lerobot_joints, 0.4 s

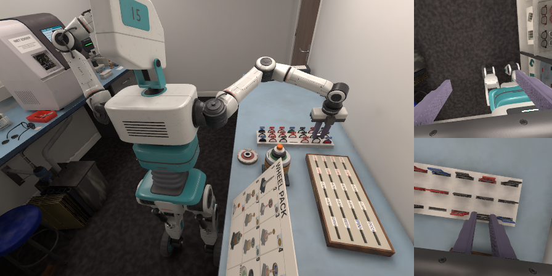R joints 108 32 97 83 83 80 64, 248 -703 70, 19 0 -98, 3 -100 1, 25. L joints 161 28 -118 84 149 -109 50, 335 163 433, 0 0 -100, 0 -100 0, 128. Torso joints 390. Base. Camera -566 -377 700, 75 22 -62, 20 -97 -11
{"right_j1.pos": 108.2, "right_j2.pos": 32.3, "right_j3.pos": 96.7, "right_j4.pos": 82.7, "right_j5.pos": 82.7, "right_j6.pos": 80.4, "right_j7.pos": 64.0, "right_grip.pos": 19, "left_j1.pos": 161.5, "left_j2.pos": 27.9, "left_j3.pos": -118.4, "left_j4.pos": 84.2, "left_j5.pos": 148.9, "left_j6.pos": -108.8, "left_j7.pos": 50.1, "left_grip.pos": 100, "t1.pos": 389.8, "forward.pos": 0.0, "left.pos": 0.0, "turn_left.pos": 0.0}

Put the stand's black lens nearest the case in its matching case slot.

{"right_j1.pos": 114.0, "right_j2.pos": 30.2, "right_j3.pos": 87.6, "right_j4.pos": 83.7, "right_j5.pos": 79.6, "right_j6.pos": 86.6, "right_j7.pos": 71.1, "right_grip.pos": 0, "left_j1.pos": 161.5, "left_j2.pos": 27.9, "left_j3.pos": -118.4, "left_j4.pos": 84.2, "left_j5.pos": 148.9, "left_j6.pos": -108.8, "left_j7.pos": 50.2, "left_grip.pos": 100, "t1.pos": 389.8, "forward.pos": -0.1, "left.pos": -0.1, "turn_left.pos": 0.0}
